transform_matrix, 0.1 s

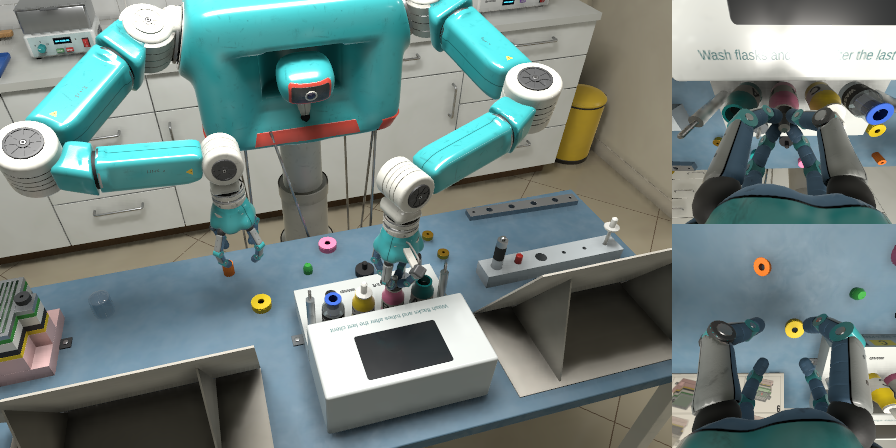R 291 -181 130, -1 1 -100, 71 70 0, 58, tips 0 -36 123, 36 0 123, 0 36 123, -36 0 123. L 447 83 133, -1 -2 -100, 71 -71 1, 11, tips 0 12 122, 12 0 122, 0 -12 122, -12 0 122. Base. Camera 1069 -171 838, -74 18 -65, 25 97 -2
right matrix: -0.703 0.711 -0.006 0.291 0.711 0.703 0.006 -0.181 0.008 0.000 -1.000 0.130; gripper: 0.058; thumb: 0.000 -0.036 0.123; index: 0.036 0.000 0.123; middle: 0.000 0.036 0.123; ring: -0.036 0.000 0.123
left matrix: 0.707 0.707 -0.007 0.447 0.706 -0.707 -0.020 0.083 -0.020 0.009 -1.000 0.133; gripper: 0.011; thumb: 0.000 0.012 0.122; index: 0.012 0.000 0.122; middle: 0.000 -0.012 0.122; ring: -0.012 0.000 0.122
base: 0.000 0.000 0.000

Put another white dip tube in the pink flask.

left matrix: 0.707 0.707 -0.007 0.447 0.707 -0.707 -0.020 0.083 -0.020 0.009 -1.000 0.133; gripper: 0.020; thumb: 0.000 0.017 0.122; index: 0.018 0.000 0.122; middle: 0.000 -0.018 0.122; ring: -0.018 0.000 0.122
